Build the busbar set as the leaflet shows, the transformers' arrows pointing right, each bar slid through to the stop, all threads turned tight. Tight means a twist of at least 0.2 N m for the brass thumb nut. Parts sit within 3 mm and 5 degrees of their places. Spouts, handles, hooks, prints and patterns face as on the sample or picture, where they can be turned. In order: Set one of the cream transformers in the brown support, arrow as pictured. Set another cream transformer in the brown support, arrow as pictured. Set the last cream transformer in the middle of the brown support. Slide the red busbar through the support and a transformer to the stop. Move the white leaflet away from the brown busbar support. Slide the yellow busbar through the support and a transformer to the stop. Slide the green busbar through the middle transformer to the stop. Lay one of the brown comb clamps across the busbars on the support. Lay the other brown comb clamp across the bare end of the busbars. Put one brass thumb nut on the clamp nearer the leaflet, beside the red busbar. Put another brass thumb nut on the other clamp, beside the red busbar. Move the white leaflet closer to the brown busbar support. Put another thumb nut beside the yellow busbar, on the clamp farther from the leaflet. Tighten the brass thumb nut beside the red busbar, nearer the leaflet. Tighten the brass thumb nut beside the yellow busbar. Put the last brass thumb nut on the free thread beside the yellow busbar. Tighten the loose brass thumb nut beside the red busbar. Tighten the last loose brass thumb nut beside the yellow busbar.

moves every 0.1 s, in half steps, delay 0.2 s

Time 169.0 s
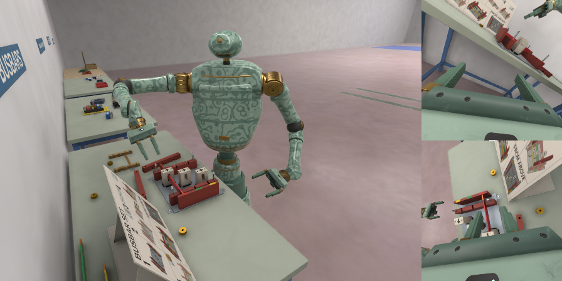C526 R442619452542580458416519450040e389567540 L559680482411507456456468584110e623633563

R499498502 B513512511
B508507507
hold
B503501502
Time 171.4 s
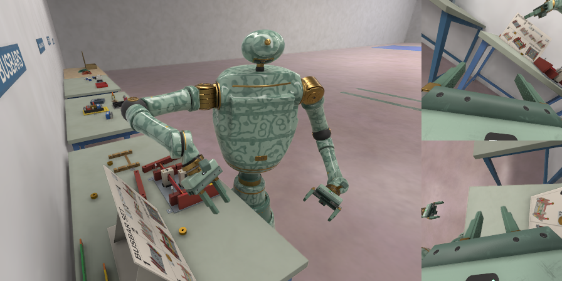C526 R507619378553580472434518427040e431567448 L610680441427507432433468567110e648633537

hold
hold
hold
hold
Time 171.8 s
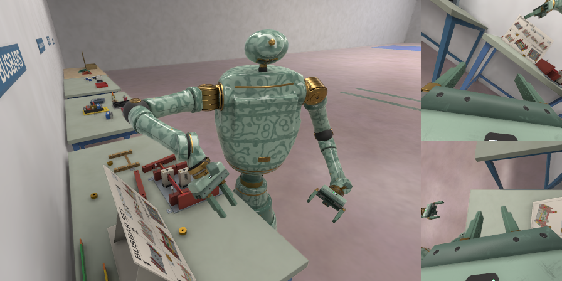C526 R510619377553580473434518427040e433567445 L612680440428507431433468567110e650633536

hold
hold
hold
R498488501
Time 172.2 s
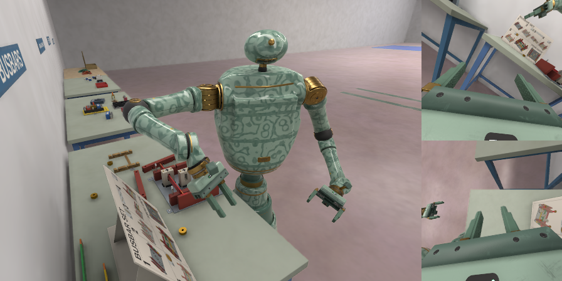C526 R510619376553580473434519427040e433567445 L612680440428507431433468567110e650633536

R496476501501502498500
R487458499503506495500
R470444498502508493500
R445440496504510491500
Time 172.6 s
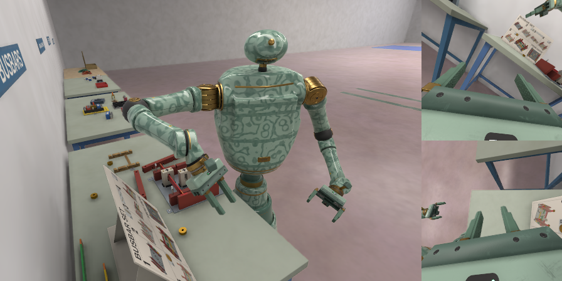C526 R508614376554580472433521429040e432566446 L612680440428507431433468567110e650633536

R424442493506512490500
R409452491506512490500
R400464489505512488500
R398474490503512489500
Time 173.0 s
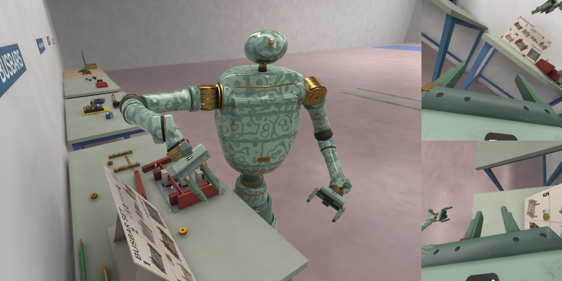C526 R492601375557576470429528435040e426565455 L612680440428507431433468567110e649633536

R396478490503512489500
R396484490505512488500
R396488489504512491500
R396490489504512491500
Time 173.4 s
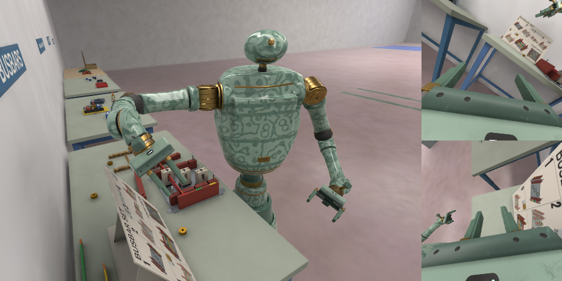C526 R469596373562572467427537443040e422566462 L612680440428507431433468567110e650633536

R396490490503512489500
R396494489503512489500
R398498490503512489500
R413504490502512491500
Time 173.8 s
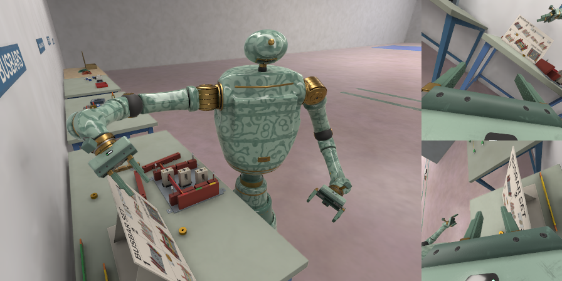C526 R446594371564567463425544450040e422566462 L612680440428507431433468567110e650633536

R431510491500510494500e510496477
R457516495501506496500e507492481
R479516497e507498488
R491510498
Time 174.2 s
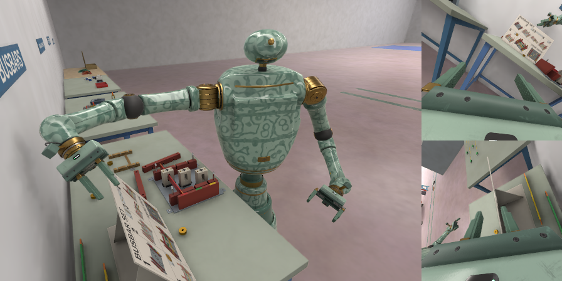C526 R430596370566563459425550456040e424565458 L612680440428507431433468567110e649633536

hold
hold
hold
R504506501
R511514501
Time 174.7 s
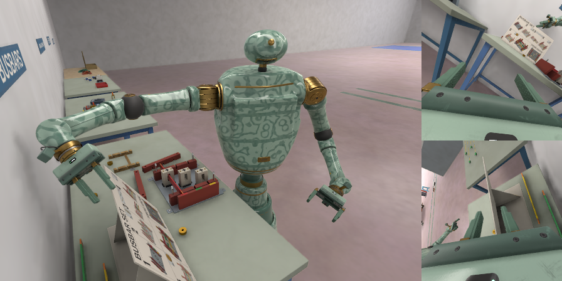C526 R429598370566563459425550456040e425566457 L612680440428507431433468567110e650633536

R518528506
R523538508
R523542510499500498500
R520540511
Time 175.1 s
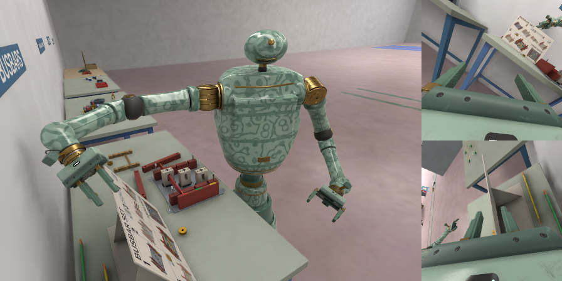C526 R432603370566563459425549456040e423568460 L612680440428507431433468567110e650633536

R515528508
R508518506
R505508505
hold
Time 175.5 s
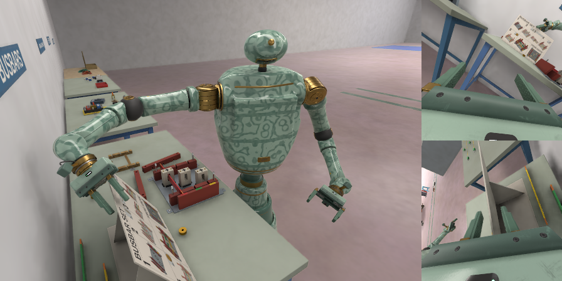C526 R436610372566563459425550456040e422569463 L612680440428507431433468567110e650633536

hold
R500500500500500500460
hold
hold
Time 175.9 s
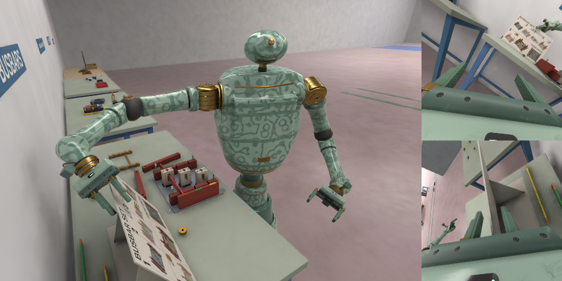C526 R436611372566563459425550456040e422569464 L612680440428507431433468567110e650633536

hold
hold
R500500500
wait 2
R500490500
R504478501
R519462495
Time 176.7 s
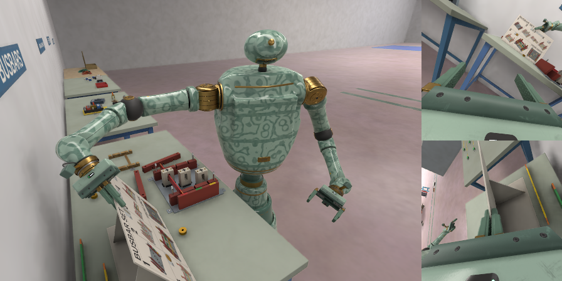C526 R436611372566563459425550456003e422569464 L612680440428507431433468567110e650633536

R538454486
R564462475
R586476467
R599486469
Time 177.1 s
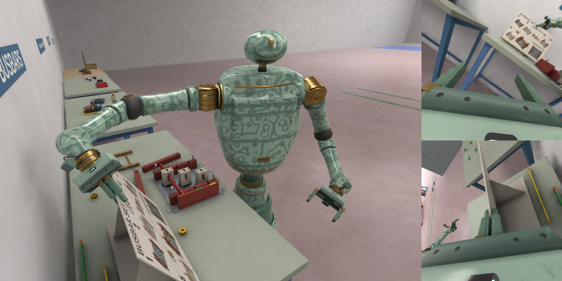C526 R442603370565563459425549457003e422568462 L612680440428507431433468567110e650633536

R604490478501500498500
R605494497
R604496516
R602494533
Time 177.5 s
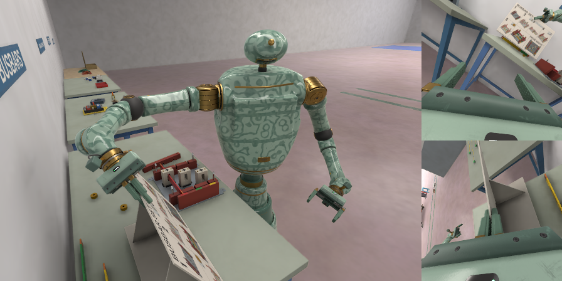C526 R464601363566563458425550457003e424568459 L612680440428508431433468567110e650633536

R597494546
R592494556
R589496563502498499500
R588500566e495490505
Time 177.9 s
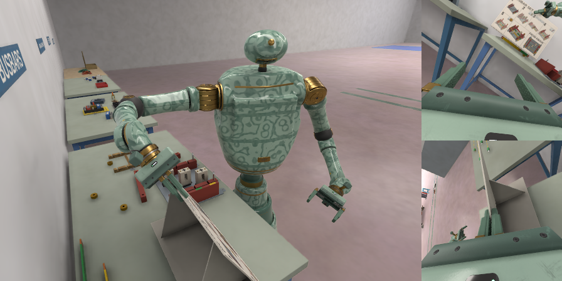C526 R486601370565563458425550457003e423568461 L612680440428507431433468567110e650633536

R583504563
R570510554
R555520543
R534522526
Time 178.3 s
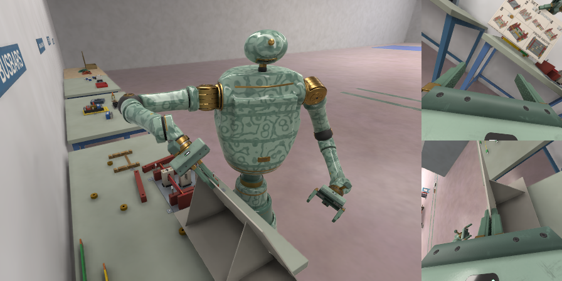C526 R505601383565563458424549457003e422567462 L612680440428507431433468567110e650633536

R516518514
R504510507
hold
hold
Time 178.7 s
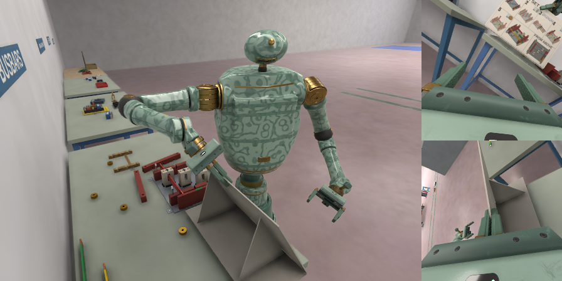C526 R511606388566563459425550457003e423567461 L612680440428507431433468567110e650633536

R500496500
hold
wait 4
R501504502502500499500
R501512502
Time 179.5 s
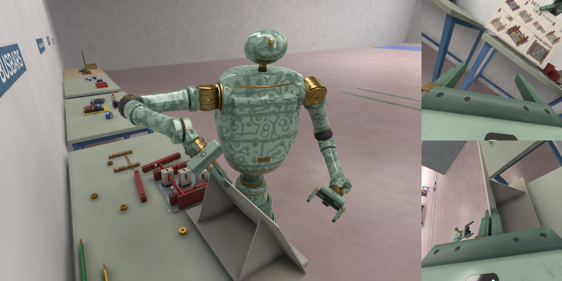C526 R511606388566563459425550457003e423567461 L612680440428507431433468567110e650633536

R500516500
R500514500
R501512502
R501510502
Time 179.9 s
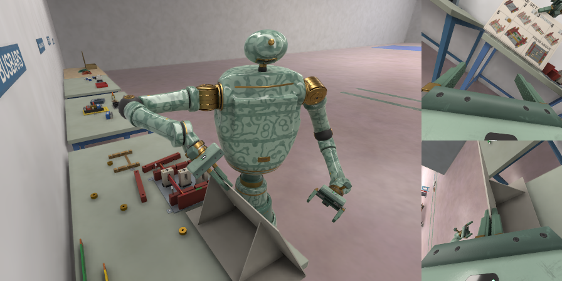C526 R511609388565564459425550457003e423568460 L612680440428507431433468567110e650633536

R501506502
hold
hold
hold
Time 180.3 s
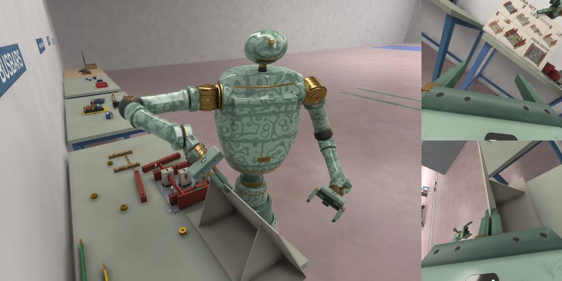C526 R511611388566563459425550457003e423569460 L612680440428507431433468567110e650633536

hold
R501500502501500502521
hold
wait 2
R498498501
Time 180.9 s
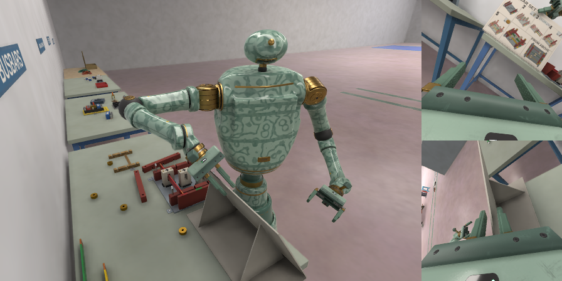C526 R511611388565563459425550457024e423568460 L612680440428507431433468567110e650633536

R494492502
R486482504499500498500
R475466509
R461454510500500500500
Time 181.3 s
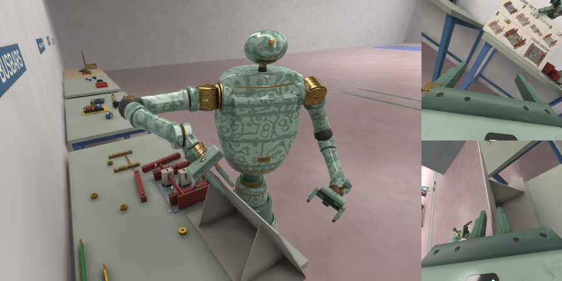C526 R510609389566563459425550457024e422568462 L612680440428507431433468567110e650633536

R440462499501500502500
R424482485500500506500
R419518470496500516500
R420548455493500527500
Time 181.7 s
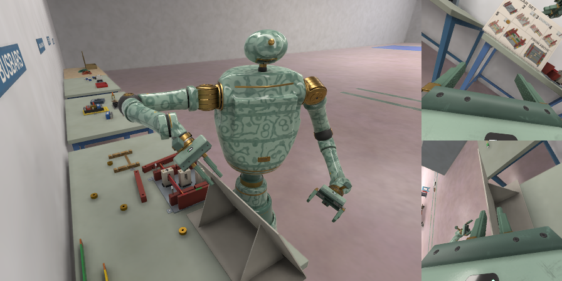C526 R497602388564564459424549457024e419568470 L612680440428507431433468567110e650633536

R424564450492500533500
R428568449492500533500
R428570449492500533500
R430570448492500533500
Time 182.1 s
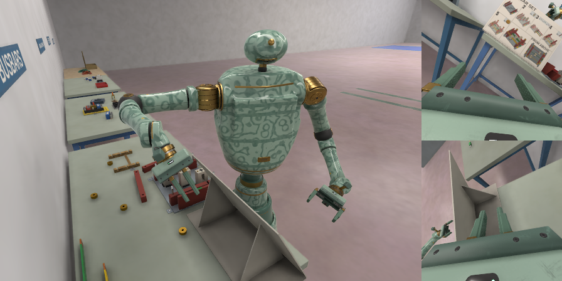C526 R480614378549574455416529455024e420569467 L612680440428507431433468567110e650633536

R428570447492500533500
R428568447492500533500e515500465
R428566449492500533500
R428564447490500534500
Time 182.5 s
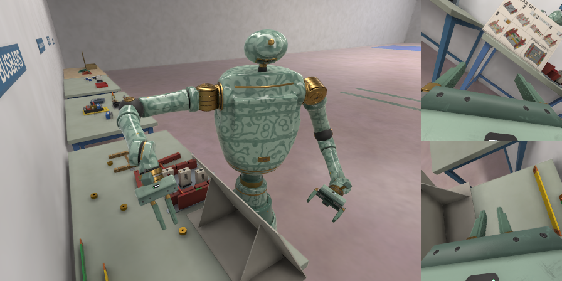C526 R464630367531582452412505453024e423570460 L612680440428507431433468567110e650633536

R428568449490500532500
R428566447490500532500
R430564448492500533500
R433562450492500533500
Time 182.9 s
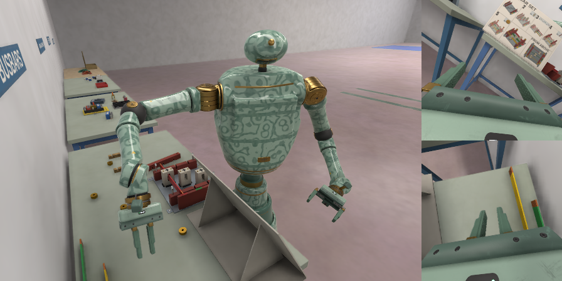C526 R448644355511584447414482453024e428573451 L612680440428508431433468567110e650633537

R441554456491500527500
R453544465494500522500
R467528476496500516500
R481516484496500509500
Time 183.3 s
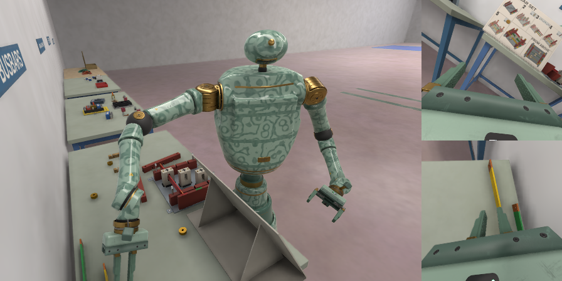C526 R435656346494582443420462454024e436579442 L612680440428508431433468567110e650633537

R492508492
R499502498499502502500
hold
hold
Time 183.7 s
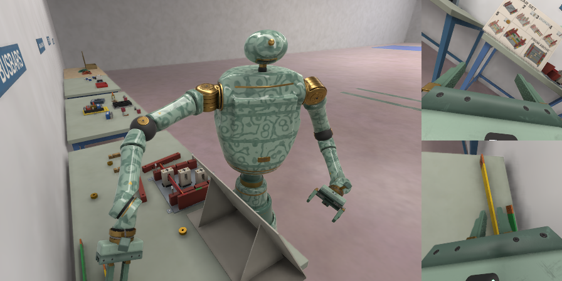C526 R432659344490581442421458455024e438581440 L612680440428507431433468567110e650633537

R496508499
R491518496
R488530495
R485536492
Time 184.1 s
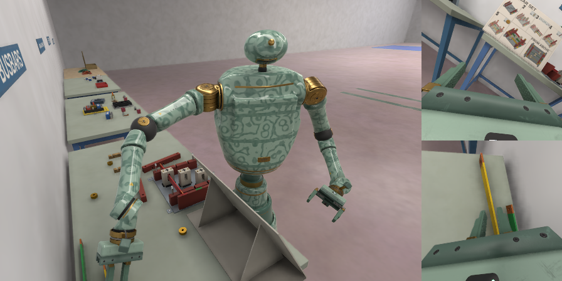C526 R431661344490581442421458455024e439583440 L612680440428507431433468567110e650633537

R488532493
R490520494
R493510498
hold
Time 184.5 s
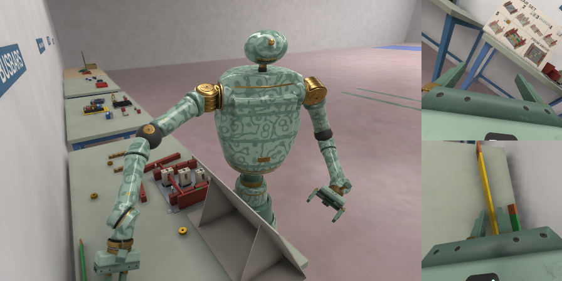C526 R428667342490581442421458455024e444589437 L612680440428507431433468567110e650633537

hold
R501498502500500500476
hold
R500498500
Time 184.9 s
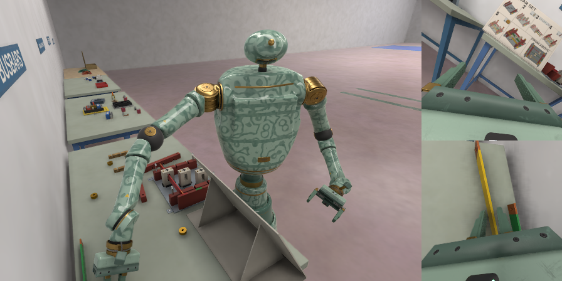C526 R428668342490581442421458455018e444589437 L612680440428507431433468567110e650633537

hold
hold
hold
R500488500
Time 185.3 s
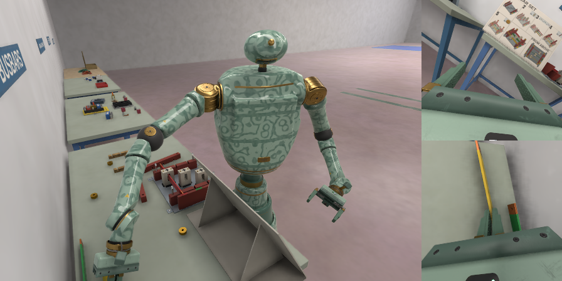C526 R428668342490581442421458455004e444589437 L612680440428507431433468567110e650633537

R502476501
R512458513501496498500
R529446530503492495500
R546442550504488493500
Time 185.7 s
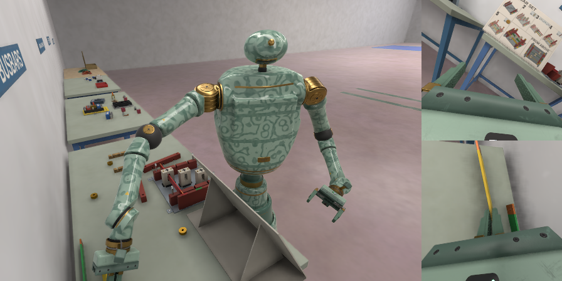C526 R429663343491581443421459454004e441585439 L612680440428508431433468567110e650633537

R563444564504486491500
R569448573506484490500
R572450574508484490500
R563458564506486490500
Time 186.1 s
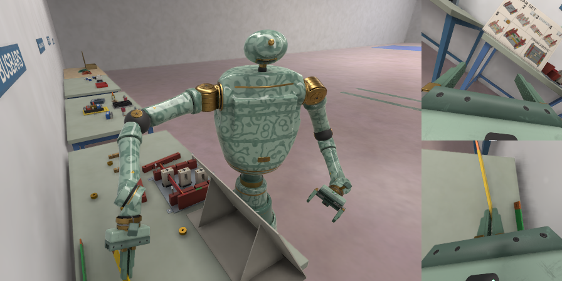C526 R442652356501584445424465445004e429575450 L612680440428507431433468567110e650633536

R551466553504488493500
R537476538503492495500
R525486522503496497500
R513492509501498498500
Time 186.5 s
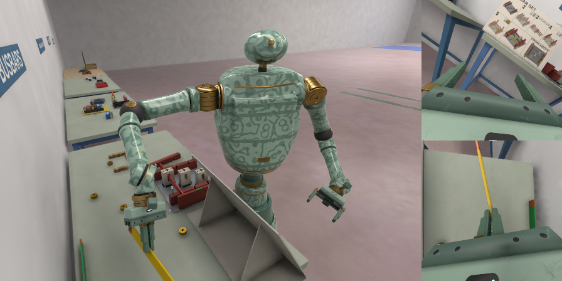C526 R453645368510585449428471437004e424572459 L612680440428507431433468567110e650633536

hold
R501496502
hold
B499500499
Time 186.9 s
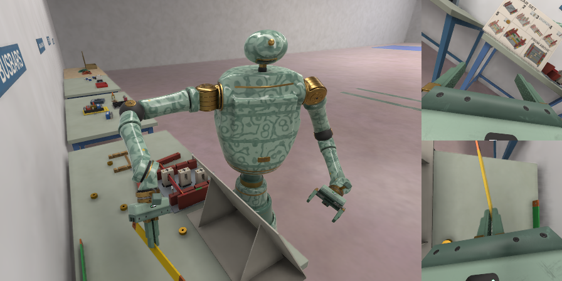C526 R454644369511586450428472437004e424572459 L612680440428507431433468567110e650633537

B495500493
B487499481
B478499468
B470499456
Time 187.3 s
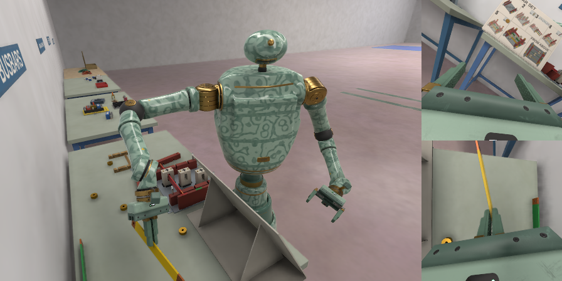C526 R450645373510586450426473438004e422572465 L610680441426508433435468568110e650633536

B462499445
B456500436
B452500430
B451500428
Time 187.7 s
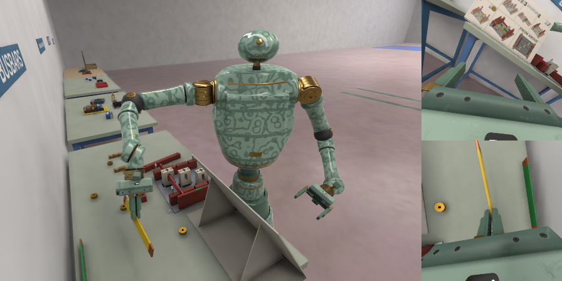C526 R426645408502586449417473451004e413572503 L594680449416508446447468578110e650633536

B451500428
B452500429
B454500434
B459500441
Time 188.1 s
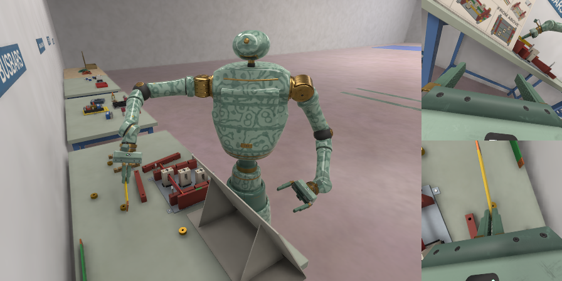C526 R403644461490586449408473471004e412572556 L576680463406508466465468588110e650633536

B466499450
B474499461
B483499475
B492500488
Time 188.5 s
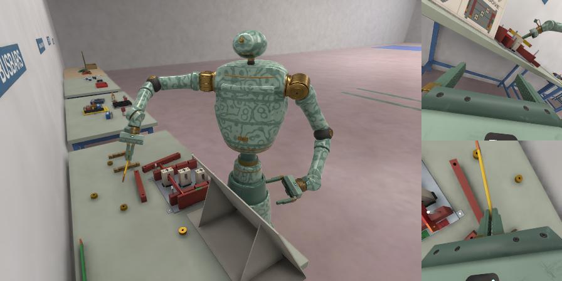C526 R395644501482586451405472486004e418572593 L566680475402507481480468593110e650633536

hold
hold
hold
hold
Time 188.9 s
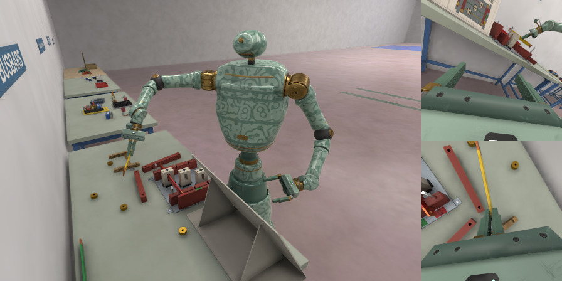C526 R394644505481586452405472488004e419572598 L565680476402507483481468593110e650633535

hold
hold
R509494495500498500500
R523490492499496498500
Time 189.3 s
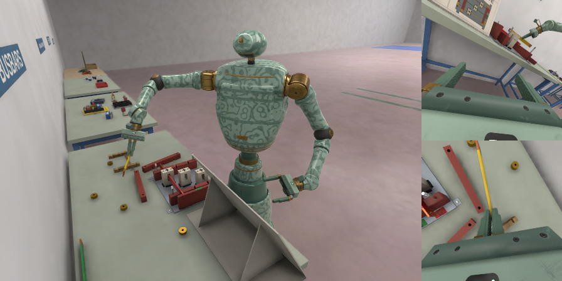C526 R394644505481586452405472488004e419572598 L565680477402507483482468593110e650633535

R544484486499494496500
R564480485500492494500
R584478490502488491500
R601476498501486489500
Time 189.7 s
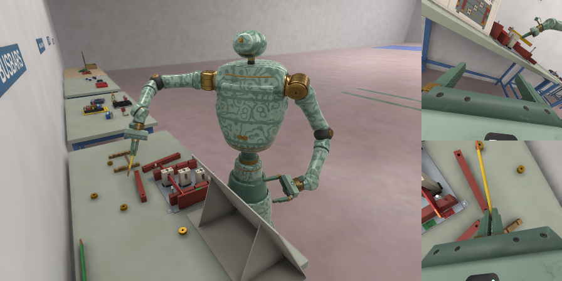C526 R403642502486586452405475483004e419572597 L565680477402507483482468593110e650633535

R606476511501484489500
R608480523503484489500
R607484536503486489500
R604486542503484489500
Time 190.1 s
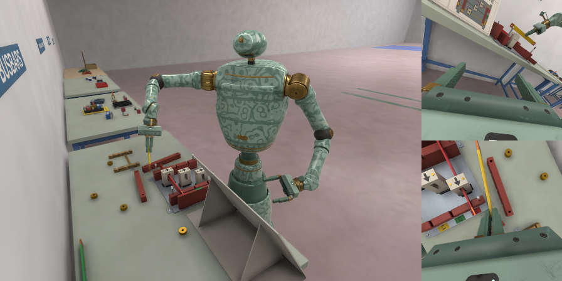C526 R426637504498588453405483472004e419571600 L565680477402507483482468593110e650633535

R602494547503484489500
R600506550503484489500
R593530548503484489500
R581550540505486488500
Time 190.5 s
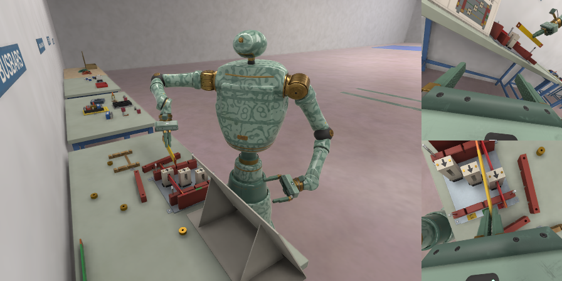C526 R448637513510589455408491461004e421571605 L565680477402507483482468593110e650633535

R556560531506488490500
R532560518504488493500e497510480
R515546508e497504480
R505526503501496498500e498504486
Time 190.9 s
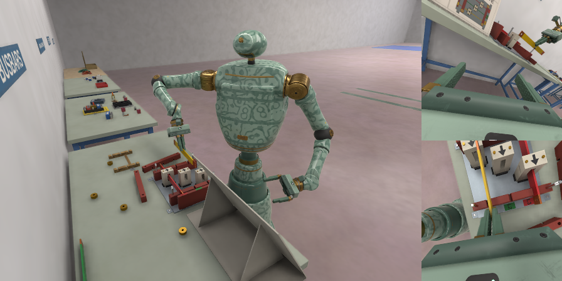C526 R461649520521589460412499452004e420574602 L565680477402507483482468593110e650633535

R501512504
R501502502
hold
hold
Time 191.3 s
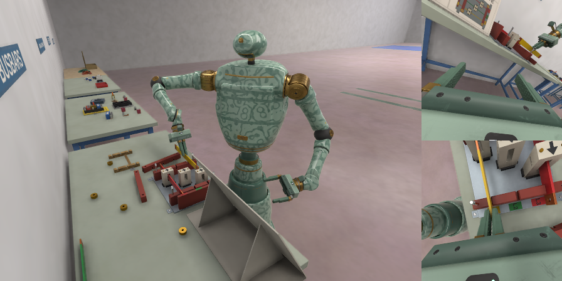C526 R462653520522589461413500450004e420575600 L565680477402507483482468593110e650633535

R500504500
R500512500
R502516499
R503516497
R506512492
